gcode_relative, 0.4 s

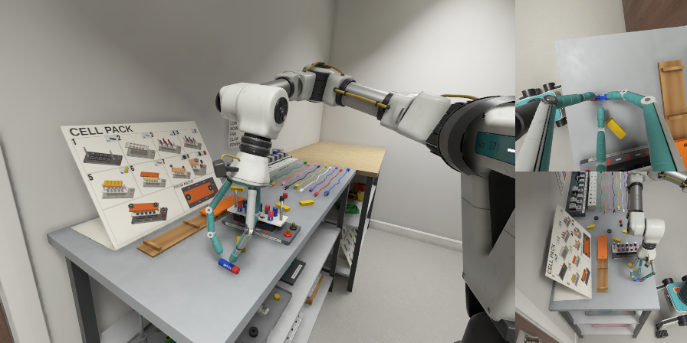R 467 32 43, 13 19 -97, 69 -73 -5, 28, tips 0 -21 199, 18 10 200, -18 10 199. Base. Camera 278 393 325, 35 -90 -27, -93 -37 5

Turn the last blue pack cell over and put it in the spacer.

G91 G1 X8.3 Y-2.2 Z0.2 A11.6 B23.9 C22.8 S28.5
M100 (base) 0.0 0.3 0.0
